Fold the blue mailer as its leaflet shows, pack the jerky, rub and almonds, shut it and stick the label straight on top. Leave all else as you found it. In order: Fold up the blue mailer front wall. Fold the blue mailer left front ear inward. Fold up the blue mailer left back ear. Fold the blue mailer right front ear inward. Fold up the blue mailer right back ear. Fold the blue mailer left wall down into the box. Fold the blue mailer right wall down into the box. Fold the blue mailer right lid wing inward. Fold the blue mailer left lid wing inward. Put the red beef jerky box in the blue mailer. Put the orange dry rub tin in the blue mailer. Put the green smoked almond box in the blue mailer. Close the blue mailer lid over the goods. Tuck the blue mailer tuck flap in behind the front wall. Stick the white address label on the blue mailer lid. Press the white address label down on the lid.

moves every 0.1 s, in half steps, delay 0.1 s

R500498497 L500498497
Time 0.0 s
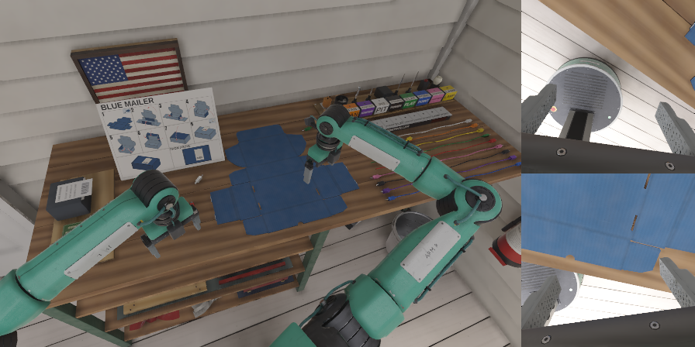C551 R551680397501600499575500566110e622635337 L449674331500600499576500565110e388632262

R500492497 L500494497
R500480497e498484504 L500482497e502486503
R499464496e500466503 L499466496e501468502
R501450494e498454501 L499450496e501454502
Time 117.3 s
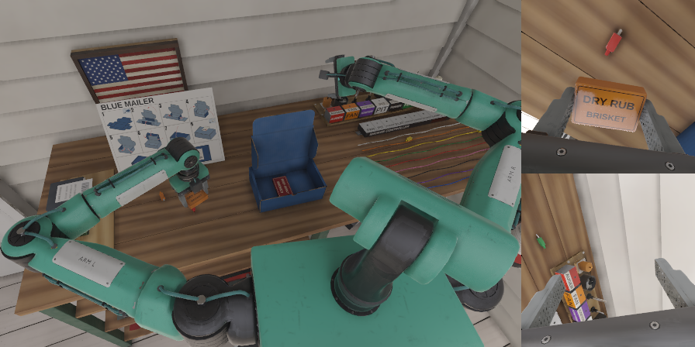C551 R563638465479557579485418556100e654610376 L457697381500600500582500558070e387644320

L637498521502546499500e567504620
L637500524500540497500e576502618
L635500528499530498500
L634500530500522500500
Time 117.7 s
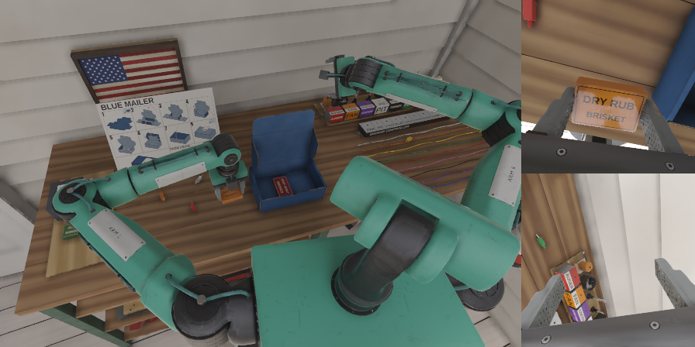C551 R563638465479558579485418556100e654611375 L485697386500600499595500532070e402644345

L636498539
L630504541502504499500
L615504545e603502575
L599506550e598500561
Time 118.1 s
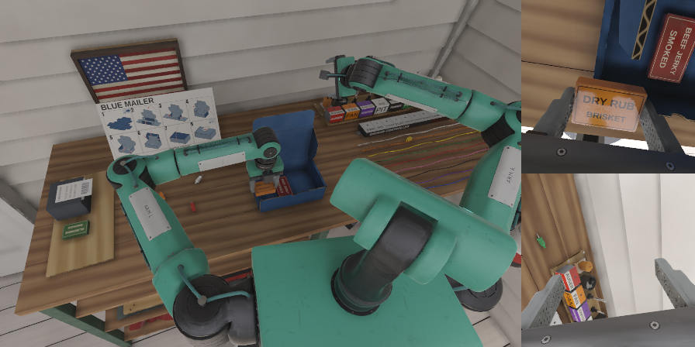C551 R563638465479557579486418556100e654610375 L513698394500600500597500526070e425645364

L570510562
L548518569
L524526565
L512540551
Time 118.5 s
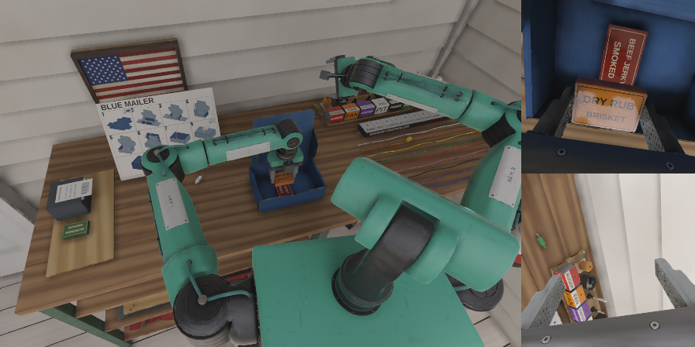C551 R564638465479557579486418556100e654610375 L525702408500600499597500526070e439647372

L502562532
L497576515
L495570506e506536498
L497550502500500500517e503522498
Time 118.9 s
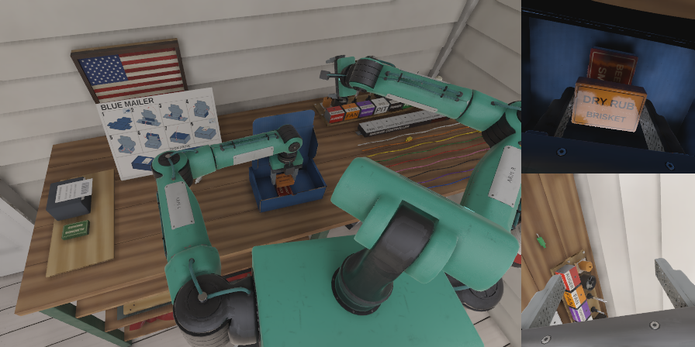C551 R563638465479557579486418556100e654610375 L526716413500600500596500526070e441654372

L499524498
L498508497
hold
hold
hold
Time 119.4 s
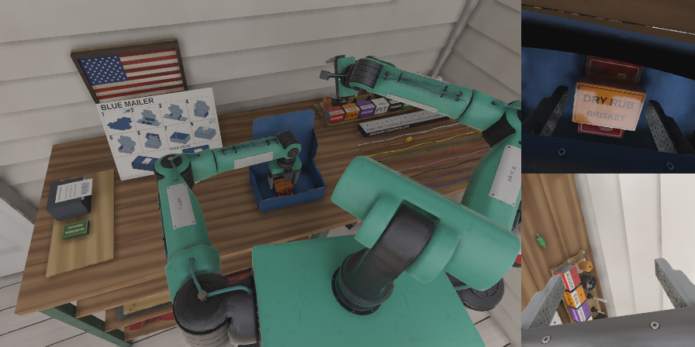C551 R563638465479557579486418556100e654610375 L525719412500600500596500526087e442656372

hold
hold
L496498498
L495498496
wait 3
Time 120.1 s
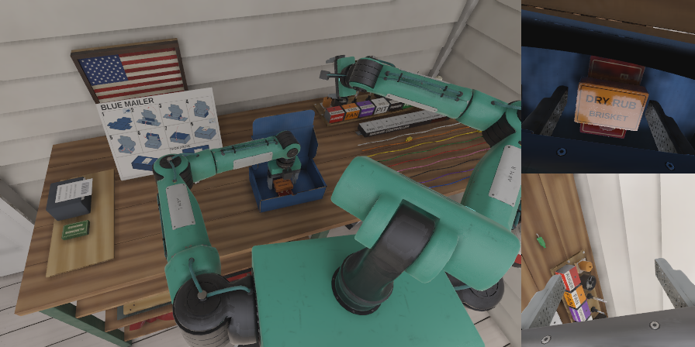C551 R563638465479557579486418556100e654610375 L525719412500600500596500526087e441656372

L500470493502500499497
L499440483
L501420462500500500492
L498424441500500500487
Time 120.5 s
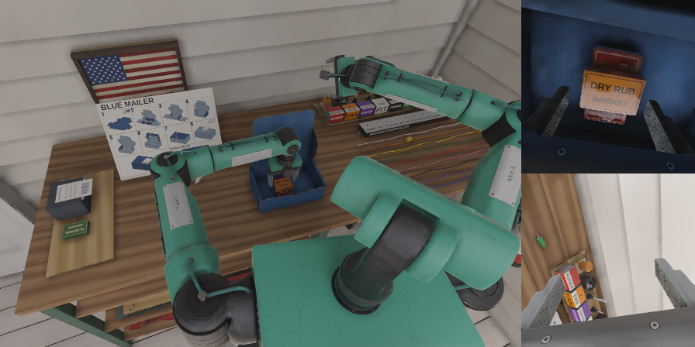C551 R563638465479557579486418556100e654610375 L525710409500600500596500526076e439651371

L484434437e469462489
L463450442e454470480
L434470450
L405482449
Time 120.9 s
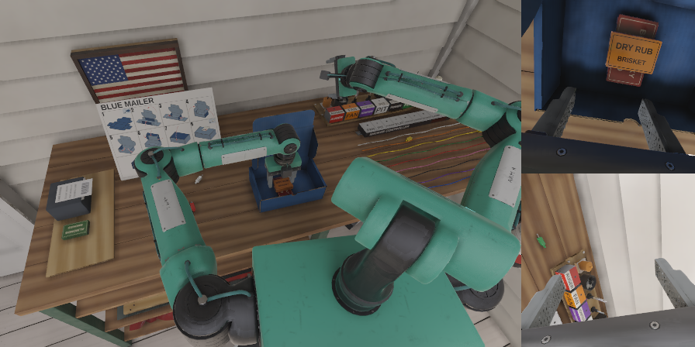C551 R564638465479557579486418555100e654610375 L518699397501600501596499526071e429645367

L383492449498498501500
L369492447498496501500
L364494451500490500500e394494402
L363496456500484500500e395492389
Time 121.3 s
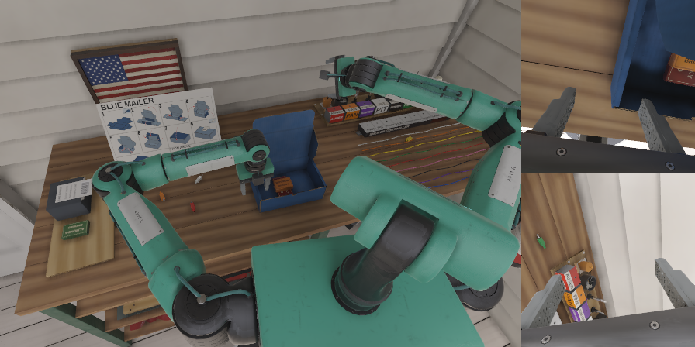C551 R563638465479557579486418556100e654610375 L492698387500600501596499529071e406645349

L362498462498474501500e405496383
L362498468498466501500e419500381
L360498472498458501500e429496378
L356500474500452500500e443498377
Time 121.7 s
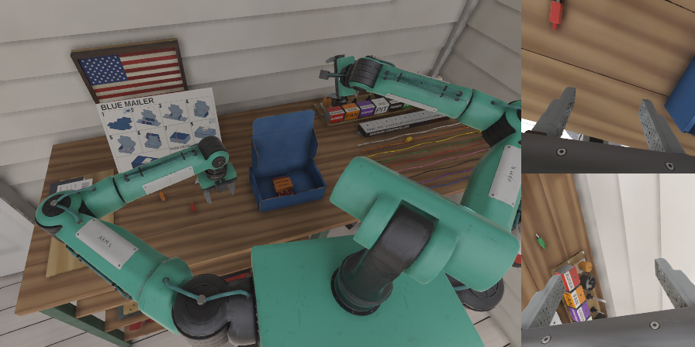C551 R563638465479557579485418556100e654611375 L463698381500600500586499551071e388644324

L357496478500450500500
L358500476500450500500
L361502476498452501500
L362498478498452501500
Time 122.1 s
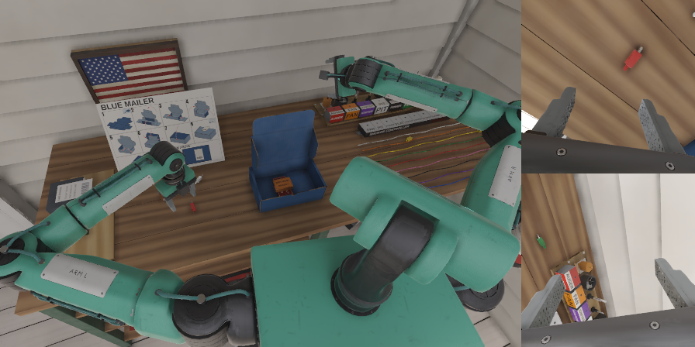C551 R563638465479557579485418555100e654610376 L433698376501600500563499578071e380644299

L360498479500450500500
L363500476500450500500
L358500476501450502500
L361498476501452502500
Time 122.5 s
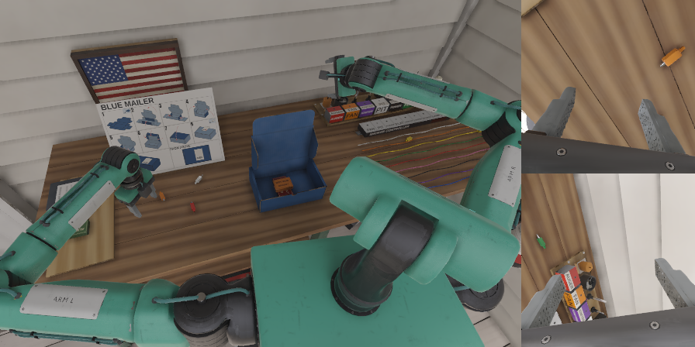C551 R563638465479557579485418555100e654610376 L403698372501600500531499595071e378643281

L363500476498452501500
L362500478498452501500
L362502478501452502500
L365504478501452502500
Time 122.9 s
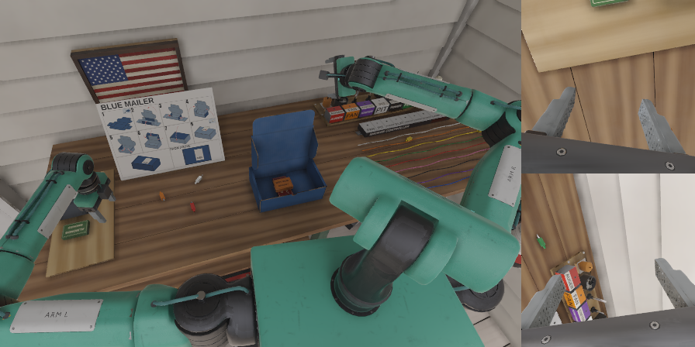C551 R563638465479557579485418556100e654610376 L373698368501600500496500600071e378642274

L379506480500456500500
L403506486500466500500
L445502491500480503500
hold
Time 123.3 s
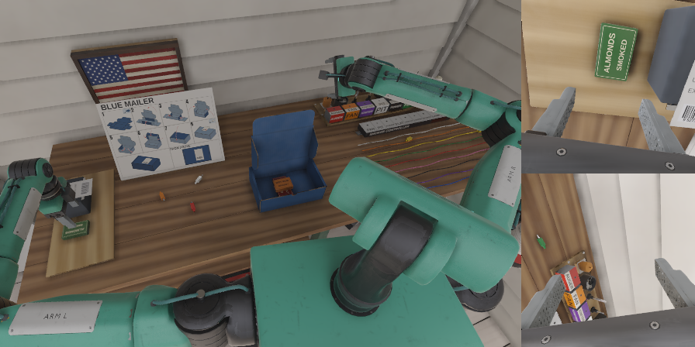C551 R563638465479557579485418556100e654610376 L352700364501600500471500596071e378642274

hold
hold
L503498500
hold
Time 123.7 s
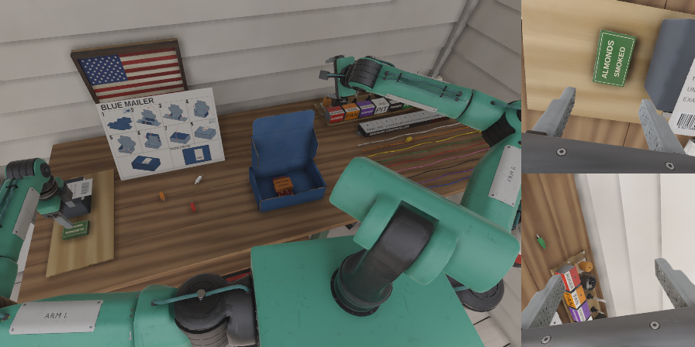C551 R563638465479557579485418556100e654610376 L352700364500600500471500596071e378642274

L493514498
L481544495
L471570492
L468584492
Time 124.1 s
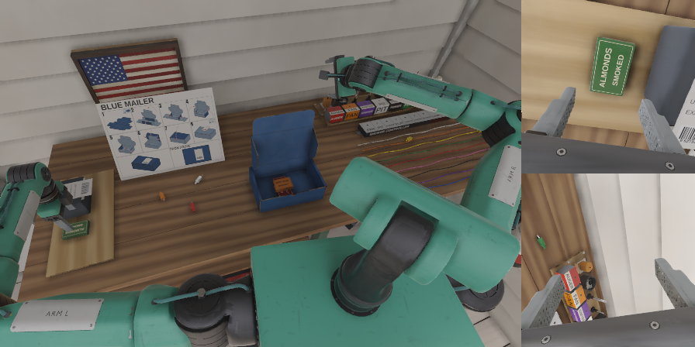C551 R563638465479557579485418556100e654610376 L349708364500600500471500596071e378643275

L474580492
L486562495
L498538497
L503514498
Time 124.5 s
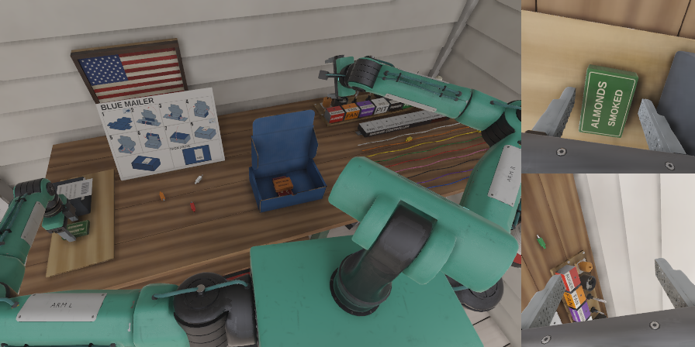C551 R563638465479557579485418556100e654610376 L345722363500600500471500596071e378645278

hold
L502496499
L502496499500500500477
hold
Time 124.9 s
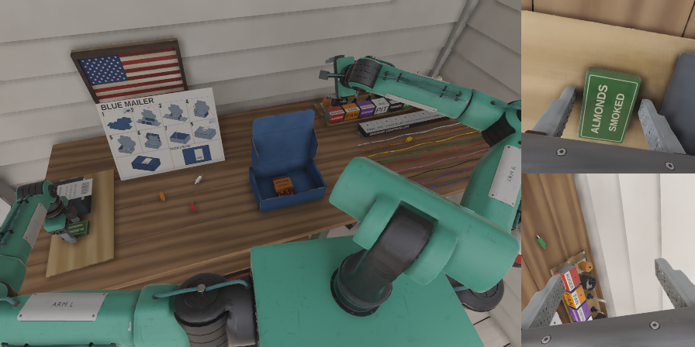C551 R563638465479557579485418555100e654610376 L345723363500600500471500596067e378645278

hold
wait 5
L504496499
hold
hold
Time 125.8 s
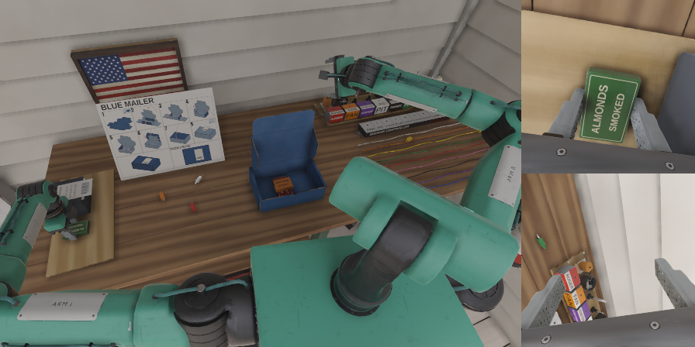C551 R563638465479557579485418556100e654610376 L345723363500600500471500596051e378645278

hold
L504464499
L509434498500502500500
L528424501500506500500
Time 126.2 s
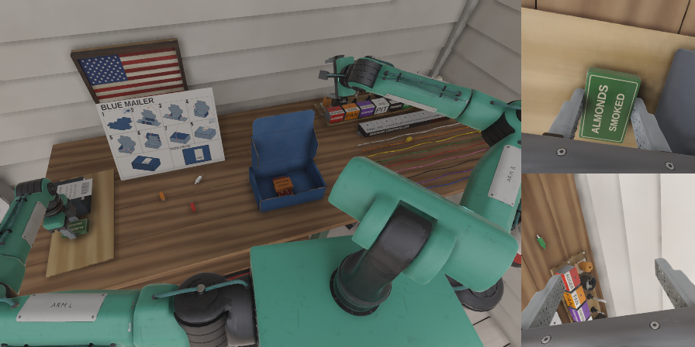C551 R563638465479557579485418556100e654610376 L346716363500600500472500596051e378644277

L549428505500512500500
L579428510500518500500
L602428515500524500500
L620442519500534500500
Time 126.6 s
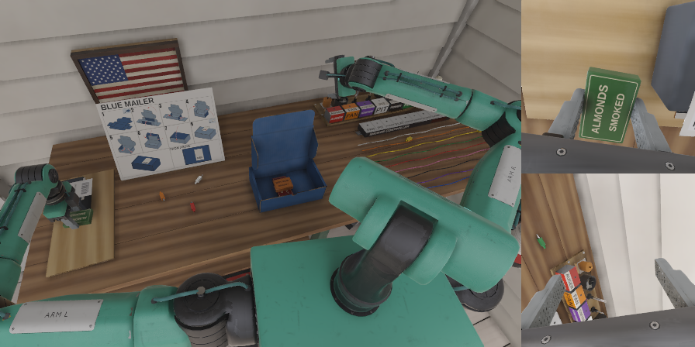C551 R563638465479557579485418556100e654610376 L360702365500600500484500599051e378642273

L630462519500540500500
L636482519500546500500
L637494521499548498500
L643498522500550497500
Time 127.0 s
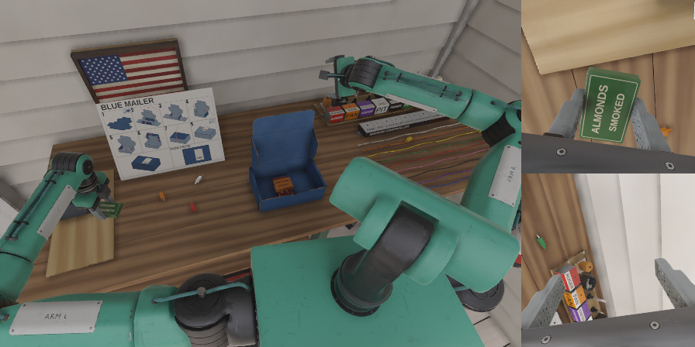C551 R563638465479557579485418556100e654610376 L387697369499600500515500599051e378643276

L640498521500548497500e497506552
L641498520500548500500e500506566
L641496520500548500500
L639498520500548500500
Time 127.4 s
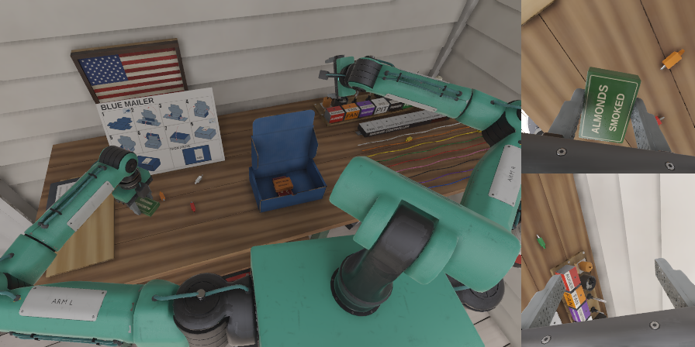C551 R563638465479557579485418556100e654610376 L416697374500600500548500588051e378644288

L641498520499550498500
L639498520500548500500
L640498521500548500500e529514614
L640498521500548500500e540512621
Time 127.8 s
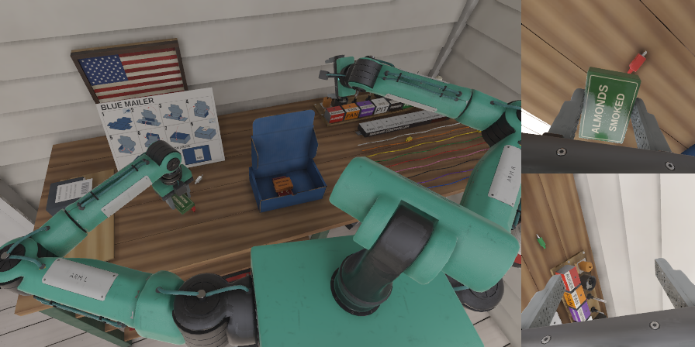C551 R563638465479557579485418556100e654610376 L445697378500600500575500566051e383648309

L640498521500548500500e549512623
L637498521502544499500e561510622
L637498524502538499500e571508622
L635500528499532498500e583512621
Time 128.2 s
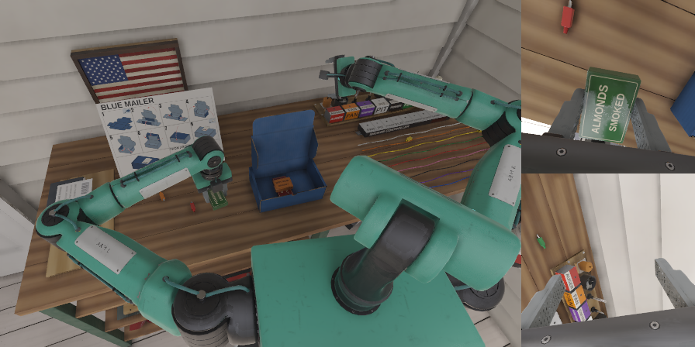C551 R563638465479557579485418556100e654610376 L473697383500600500592500539051e394649334

L637500534499524498500e593510618
L634500536502514499500e600504607
L632500537502508499500
L624502541
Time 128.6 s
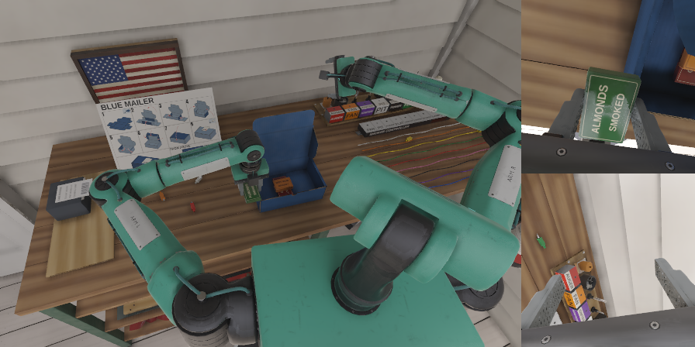C551 R563638465479557579486418556100e654610376 L502697390500600500596500527051e415651357

L615504545
L593508555
L563512562
L538520566
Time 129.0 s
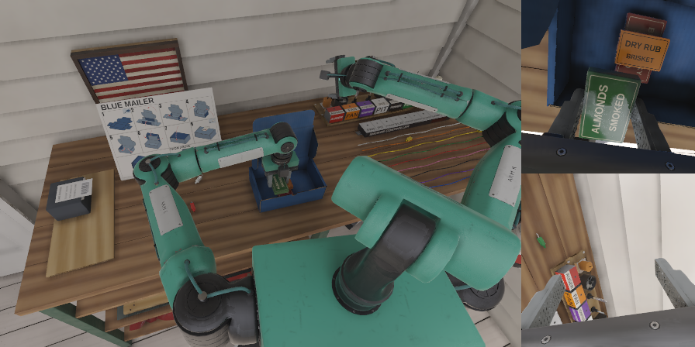C551 R564638465479557579486418556100e654610376 L522699402500600499597500526051e435652369

L523530566
L508546550
L499558528e511522501
L494556512
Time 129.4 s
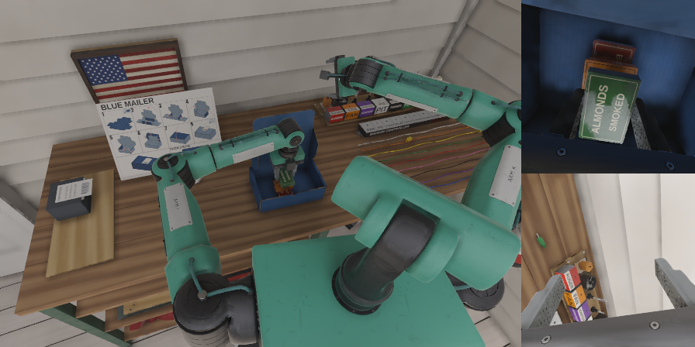C551 R564638465479557579486418556100e654610375 L526708412500600500596500526051e441656372

L494546502501500502517
L496526498
hold
hold
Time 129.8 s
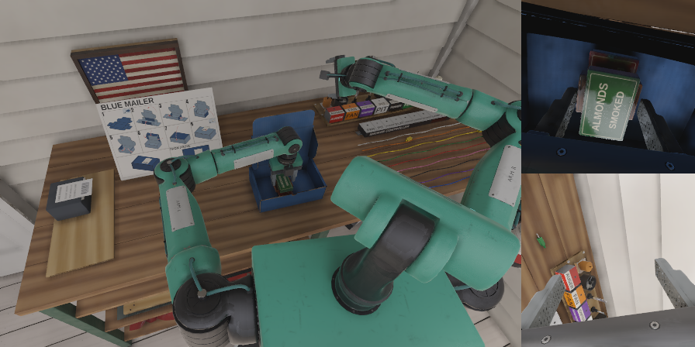C551 R563638465479557579486418556100e654610375 L526715413500600500597500526068e442659371

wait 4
L496500498
hold
hold
L498498497
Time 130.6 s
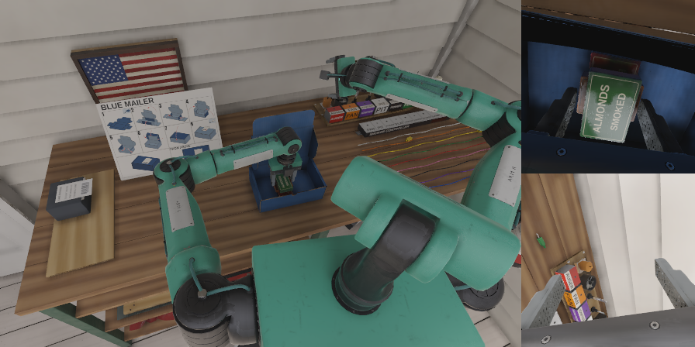C551 R563638465479557579486418556100e654610375 L525715412500600500596500526068e441659371

hold
L499496496
L500476493
L500452487502500499504
L501440469
L501442449500500500504
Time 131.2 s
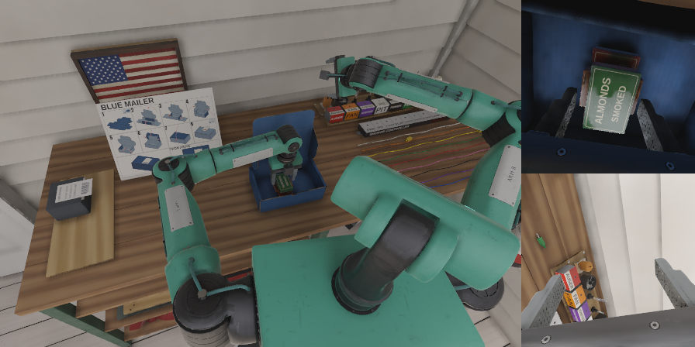C551 R563638465479557579486418556100e654610375 L525709411500600501596500526072e440656371

L491452439
L475462444
L445474449e441486472
L419484451
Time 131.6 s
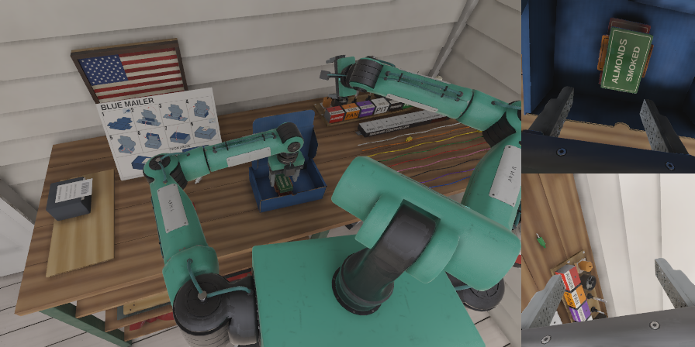C551 R564638465479557579486418556100e654610375 L522700399500600501597500526075e432652368

L395490452
R494498495 L381492450
R465498487 L384494458
R427498478 L397496471497500500504
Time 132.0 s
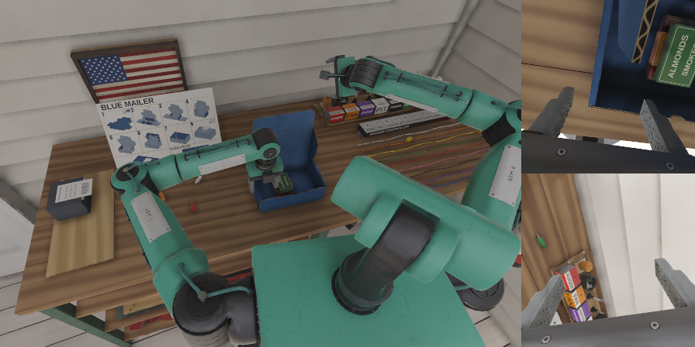C551 R563638465479557579486418556100e653610376 L500698390500600501597500526075e412652354

R394498470e421480535 L412498494493500498500e443492443
R379498467e407478536 L428500518490500497507
R377500461e400480534 L439500552485500497500
R384504458e402486530 L446504577479500496508
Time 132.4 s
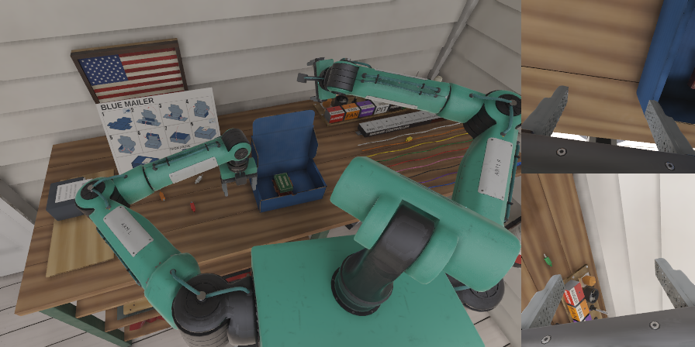C551 R540638459479558579485418556100e635605383 L483698391502600495597499526086e403651345

R403512453e419490522 L450508599476500495500
R431520450e441498515 L456514604475500494509
R464516447501498502500e469500506 L468526600471500492500
R491506446 L485540589471500492507
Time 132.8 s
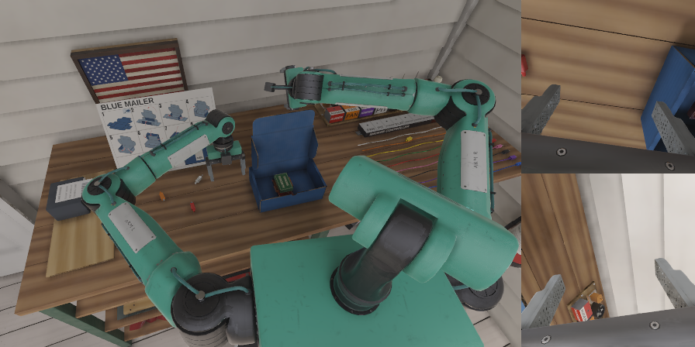C551 R521641450479558579485419556100e622604387 L472700412507597477596499526103e411652354

R513502435 L500550576471500492500
R523504419 L508550562472500494500
R527514406e525490491 L508534537483500498500
R528524402e523492490
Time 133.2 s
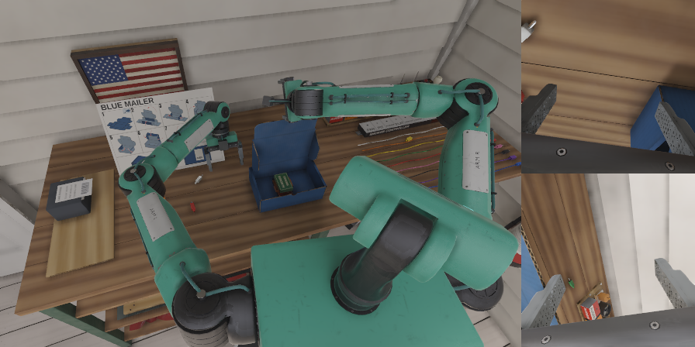C551 R523642435478557579485418555100e627601384 L472711427513589457596499527110e428656365

R529534400e521500494 L502500499
R527544404e513508500 L500500497500500500500
R524552416494500499500e504514505
R520558431489500499500e500518507
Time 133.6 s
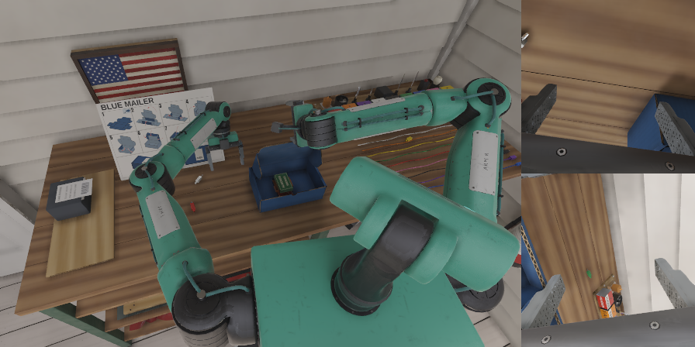C551 R529649415479557579485418555100e630601384 L472711427513589456596500527110e429656365

R519568443478502494500e497522510
R516574452470502490500e497526512
R512576460464500490500e497532512
R510578467463500488500e497536515 L504498499
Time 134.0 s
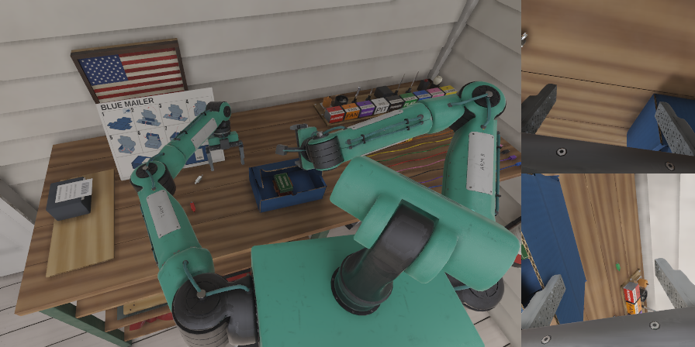C551 R532663404482571568482429568100e629606386 L472711428512589456596500526110e429657365

R508582471461500489500e495542516 L530498502
R508586474461500489500e493548518 L563498510
R508586481464500490500e495548516 L593498517
R508590484464500490500 L615498518
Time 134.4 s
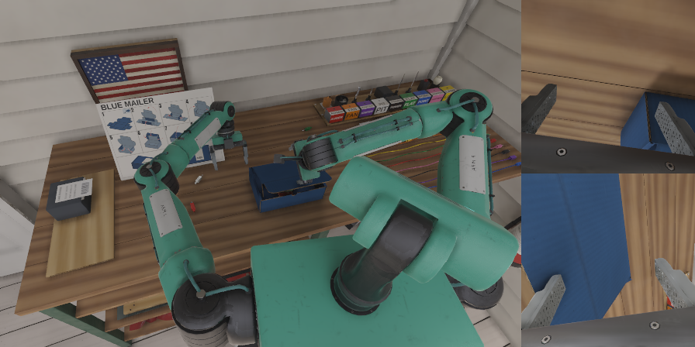C551 R533680398488588546477452585100e628615389 L480711429512589456596500527110e436657369

R506580485468500492500 L621496520
R506566485471500492500 L620498519
R509552473474500492500 L604496514e591492526
R511542459477500493500 L580498506
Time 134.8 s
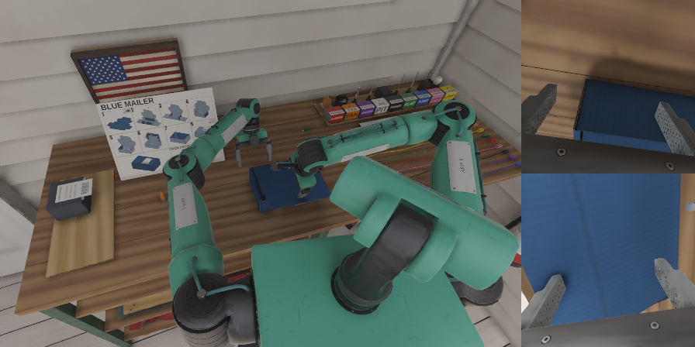C551 R534696395493597524475475593100e627624392 L505711433512589456596500526110e455657376

R511536456 L544496501
R510534460 L516498498
R506522475503500500500
R500510490
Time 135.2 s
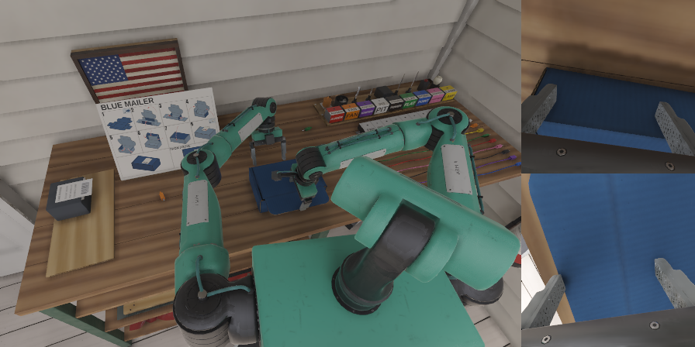C551 R537703386496598517474482595101e627628392 L513711434512589456596500527110e460656377

R499502496
hold
R499498498 L499500496
R495496504492500499500 L502500483
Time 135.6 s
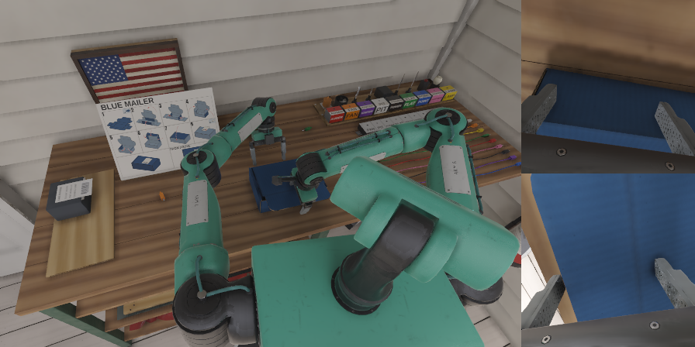C551 R537704386495598518475482595100e626628392 L513711434512589456596500527110e460657377

R490494510485500497500e494498502 L502500470
R491496515 L502498473
R493500513499500498500
R498504507 L501498494
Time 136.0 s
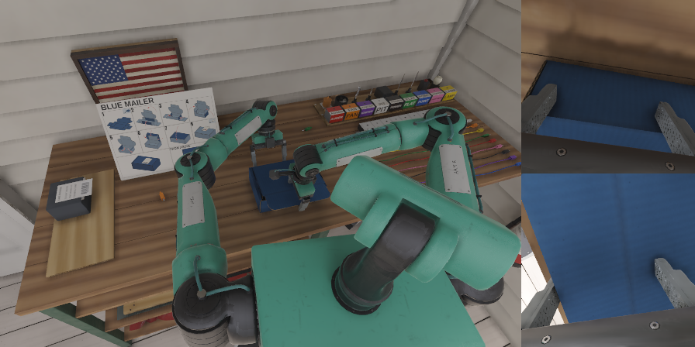C551 R535704389497599511474488596101e625628393 L513711430512589456596500526110e456657376

hold
hold
hold
R503498488
R507498477499500498500
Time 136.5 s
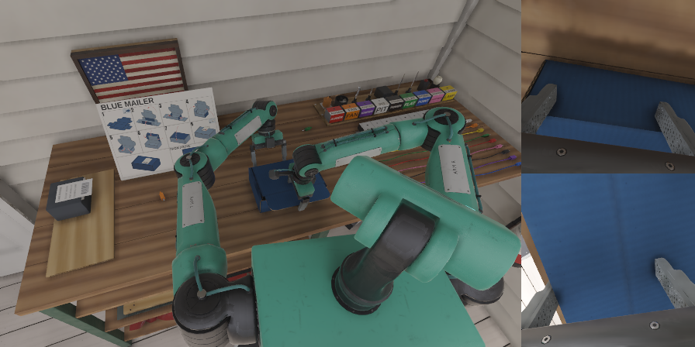C551 R535704388497599512474488596100e625628393 L514711430512589456596500527110e456657376

R503492485484500495500
R500484503470500490500
R495488514
R495498514496500498500
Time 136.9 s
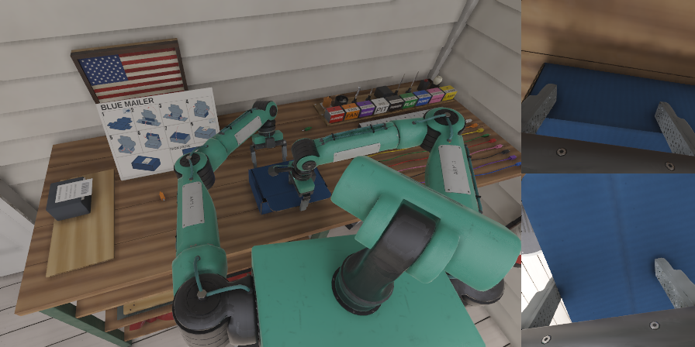C551 R535702388501600498474502597101e625629393 L514711430512589456596500527110e455658376

R496504508
hold
hold
hold
R496494508518500507500
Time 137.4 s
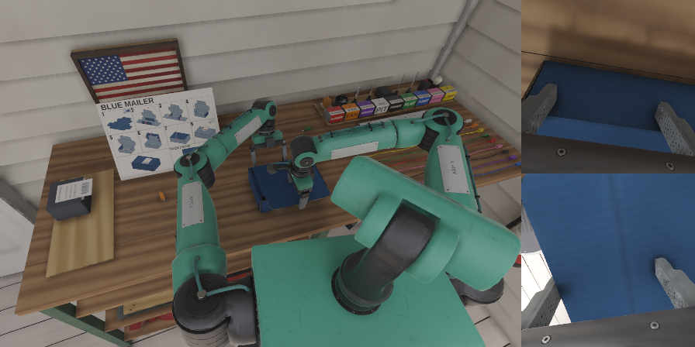C551 R535702389501600499474501597101e624629393 L513711430513589457596500527110e455657376

R494488515533500510500
R495484519539498511500
R493486520534498512500e504478495
R491490527531500511500e502482496
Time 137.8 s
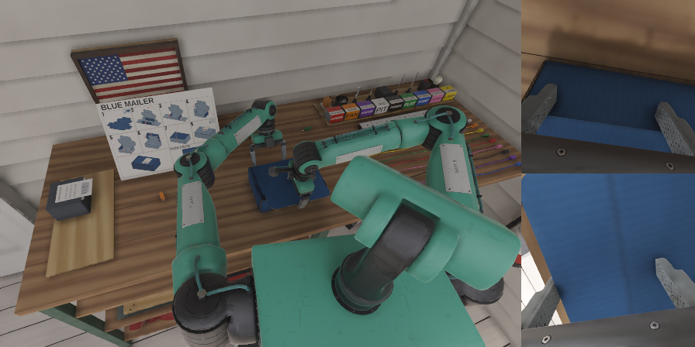C551 R535700390495598518474481595103e626625392 L513711431513589457596500528110e455657376

R488492534530502510500e497494500
R488494540526502508500
R488496540522500506500
R489500541510500503500
